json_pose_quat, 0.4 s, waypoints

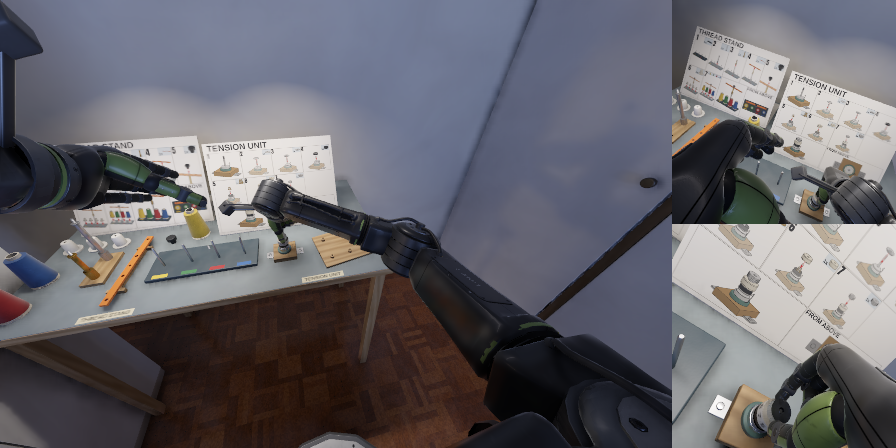R 623 -27 75, 0 -1 -100, 98 -18 0, 9, tips 12 30 124, 17 62 125, 7 45 63, -10 43 56, -22 42 51. L 464 104 349, 35 -66 -66, -87 -50 4, 96, tips 15 12 123, 21 -106 124, 4 -106 125, -13 -107 122, -28 -104 102. Camera 105 -25 523, 73 -24 -63, -31 -95 0
{"right": {"position": [0.623, -0.027, 0.075], "rotation": [0.002, 0.768, 0.641, -0.003], "gripper": 0.009, "thumb": [0.012, 0.030, 0.124], "index": [0.017, 0.062, 0.125], "middle": [0.007, 0.045, 0.063], "ring": [-0.010, 0.043, 0.056], "little": [-0.022, 0.042, 0.051]}, "left": {"position": [0.464, 0.104, 0.349], "rotation": [0.223, 0.794, -0.449, 0.344], "gripper": 0.096, "thumb": [0.015, 0.012, 0.123], "index": [0.021, -0.106, 0.124], "middle": [0.004, -0.106, 0.125], "ring": [-0.013, -0.107, 0.122], "little": [-0.028, -0.104, 0.102]}}

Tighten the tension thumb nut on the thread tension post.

{"right": {"position": [0.622, -0.027, 0.076], "rotation": [0.002, 0.768, 0.641, -0.004], "gripper": 0.000, "thumb": [0.022, 0.057, 0.114], "index": [0.020, 0.034, 0.113], "ring": [-0.010, 0.043, 0.055], "little": [-0.021, 0.041, 0.051]}}
